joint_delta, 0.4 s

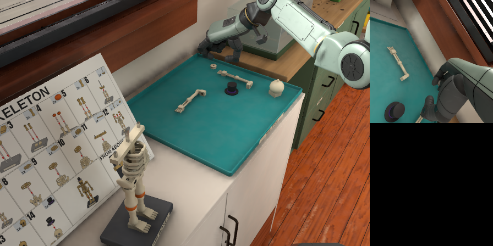R joints 35 10 89 27 -64 -62, 591 -254 105, 14 -22 -97, 95 31 7, 18, tips 22 30 128, 23 82 130, 8 52 90, -13 48 80. Torso joints 748. Camera 165 718 694, 38 -68 -63, -87 -49 0

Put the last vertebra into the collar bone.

R530611281467598559501t500500500i500500500m500500500r500500500
